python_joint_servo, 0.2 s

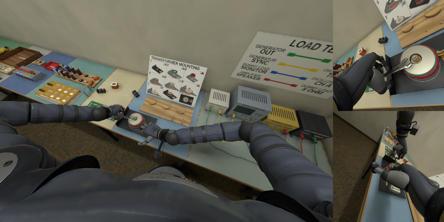R joints 55 12 -111 99 -3 -31 69, 335 165 72, 8 29 -95, 36 88 30, 30, tips 86 61 87, 21 106 124, 4 107 125, -13 107 121, -29 103 103. L joints 71 73 -121 107 9 -33 91, 440 376 71, -1 0 -100, -100 -2 1, 3, tips 18 -33 107, 20 -57 109, 7 -45 63, -10 -42 56, -22 -42 51. Torso joints 854. Base. Head 10 58. Camera 119 12 731, 53 9 -84, 17 -99 0
right.servo_j([0.952, 0.217, -1.943, 1.719, -0.051, -0.544, 1.197])
right.gripper.move(0.030)
right.move_thumb(0.086, 0.061, 0.087)
right.move_index(0.021, 0.106, 0.124)
right.move_middle(0.004, 0.107, 0.125)
right.move_ring(-0.013, 0.107, 0.121)
right.move_little(-0.029, 0.103, 0.103)
left.servo_j([1.237, 1.272, -2.107, 1.876, 0.164, -0.573, 1.596])
left.gripper.move(0.003)
left.move_thumb(0.018, -0.033, 0.107)
left.move_index(0.020, -0.057, 0.109)
left.move_middle(0.007, -0.045, 0.063)
left.move_ring(-0.010, -0.042, 0.056)
left.move_little(-0.022, -0.042, 0.051)
torso.move(0.854)
base.move(0.000, 0.000, 0.000)
head.move(0.169, 1.004)

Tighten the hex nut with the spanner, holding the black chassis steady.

right.servo_j([0.870, 0.147, -1.943, 1.536, -0.145, -0.438, 1.193])
right.move_little(-0.028, 0.104, 0.102)
left.servo_j([1.233, 1.273, -2.104, 1.873, 0.159, -0.563, 1.603])
left.gripper.move(0.000)
left.move_thumb(0.018, -0.041, 0.103)
left.move_index(0.020, -0.049, 0.104)
left.move_ring(-0.011, -0.042, 0.056)
left.move_little(-0.021, -0.041, 0.051)
head.move(0.168, 1.002)
